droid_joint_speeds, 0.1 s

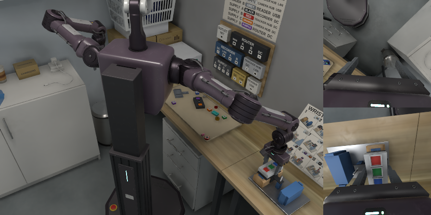R joints 85 130 -118 90 -58 3 90, 58 -648 842, 1 0 -100, 64 77 0, 57. L joints -30 116 12 108 -63 15 121, 410 421 975, 0 0 -100, 0 100 0, 110. Torso joints 768. Base. Camera -907 -447 1864, 74 27 -62, 33 -94 -1

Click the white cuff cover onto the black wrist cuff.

[0.08, -0.30, -0.14, -0.49, -0.14, 0.49, -0.13, 0.57, -0.02, 0.01, 0.01, 0.00, 0.00, 0.01, 0.01, 0.00, 0.000, 0.000, 0.000, 0.00]
